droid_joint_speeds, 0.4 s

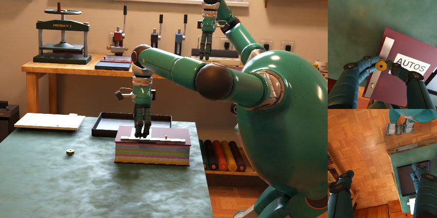R joints 137 89 -54 125 137 -112 -10, 309 -226 280, 0 0 -100, 0 100 0, 126, tips 0 -75 146, 12 74 147, -12 74 147. L joints 92 102 -51 119 105 -92 164, 428 350 101, 2 0 -100, 49 -87 0, 14, tips 0 16 144, 12 -13 145, -12 -18 146. Torso joints 366. Base. Camera 70 1699 538, 20 -95 -25, -97 -22 5

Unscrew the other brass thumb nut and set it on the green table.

[0.00, 0.00, 0.00, 0.00, 0.00, 0.00, 0.00, 0.00, 0.000, 0.000, 0.000, 0.000, 0.000, 0.000, 0.000, 0.000, 0.000, 0.05, -0.01, 0.03, -0.03, 0.04, -0.08, 0.00, 1.00, 0.000, 0.000, 0.000, 0.000, 0.000, 0.000, 0.000, 0.000, 0.000, 0.000, 0.000, 0.000, 0.000]
